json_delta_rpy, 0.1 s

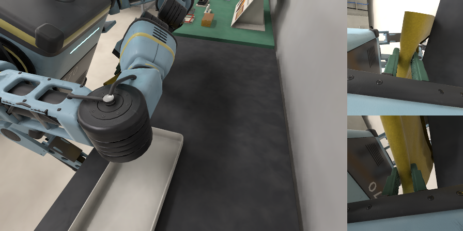R 258 15 73, -57 11 -81, 79 -18 -59, 24. L 290 158 72, -56 11 -82, 80 -18 -58, 24. Camera 522 -499 444, -11 69 -71, 98 17 1

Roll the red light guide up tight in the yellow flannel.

{"right": {"position": {"x": 17.0, "y": -3.2, "z": -9.6}, "rotation": {"roll": -0.4, "pitch": -3.0, "yaw": 0.0}, "grip": 0.00}, "left": {"position": {"x": 16.9, "y": -3.1, "z": -8.5}, "rotation": {"roll": -0.6, "pitch": -3.1, "yaw": -0.2}, "grip": 0.00}}
